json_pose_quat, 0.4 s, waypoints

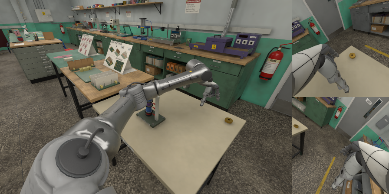R 578 -312 1107, 0 0 -100, 100 0 0, 104, tips 9 -10 133, 25 112 135, 7 113 135, -11 113 131. L 800 292 890, -7 -22 -97, -97 26 1, 73, tips 9 10 133, 16 -112 134, 7 -47 80, -11 -43 71. Base. Head 49 32. Camera 115 67 1310, 56 64 -53, 75 -66 0
{"right": {"position": [0.578, -0.312, 1.107], "rotation": [0.001, -0.707, -0.707, 0.001], "gripper": 0.104, "thumb": [0.009, -0.010, 0.133], "index": [0.025, 0.112, 0.135], "middle": [0.007, 0.113, 0.135], "ring": [-0.011, 0.113, 0.131]}, "left": {"position": [0.800, 0.292, 0.890], "rotation": [0.093, 0.605, -0.788, 0.065], "gripper": 0.073, "thumb": [0.009, 0.010, 0.133], "index": [0.016, -0.112, 0.134], "middle": [0.007, -0.047, 0.080], "ring": [-0.011, -0.043, 0.071]}, "base": [0.000, 0.000, 0.000], "head": [0.852, 0.553]}

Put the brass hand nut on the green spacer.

{"right": {"rotation": [0.001, -0.707, -0.707, 0.000]}, "left": {"position": [0.873, 0.181, 0.813], "rotation": [0.002, 0.610, -0.792, -0.002], "thumb": [0.008, 0.009, 0.134], "middle": [0.007, -0.047, 0.081], "ring": [-0.011, -0.043, 0.070]}, "head": [0.849, 0.554]}
